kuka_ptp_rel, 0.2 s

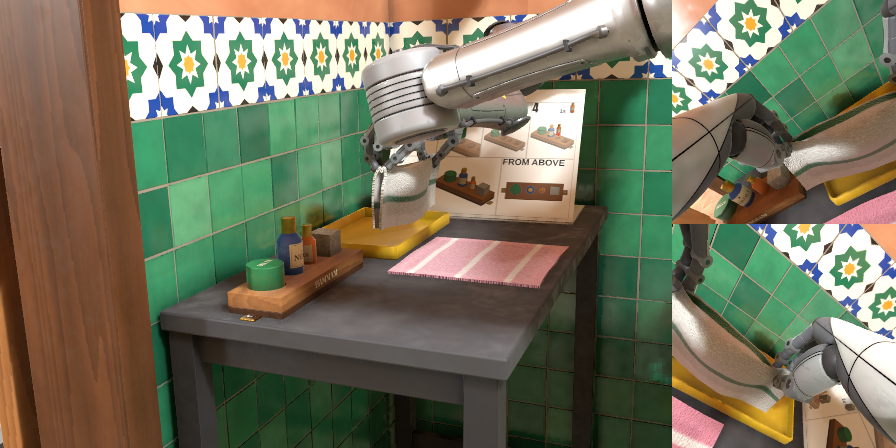R joints 55 82 -61 114 -143 47 -112, 639 -333 974, 31 1 -95, 95 3 31, 1, tips 18 44 133, 28 61 136, 5 60 136, -11 47 60. L joints 74 12 -80 97 17 -97 100, 645 -148 987, 32 2 -95, -95 -3 -32, 1, tips 20 -56 129, 25 -73 135, 7 -73 135, -11 -46 60. Torso joints 741. Base. Camera 106 1058 1186, 46 -86 -22, -88 -46 -4

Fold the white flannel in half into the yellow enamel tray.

R: PTP_REL {A1 0.81, A2 -1.88, A3 -0.94, A4 -7.58, A5 0.69, A6 -5.50, A7 -3.33}
R: GRIP(0.0)
L: PTP_REL {A1 2.16, A2 -2.88, A3 -1.04, A4 -9.85, A5 -0.25, A6 6.30, A7 -0.97}
L: GRIP(0.0)
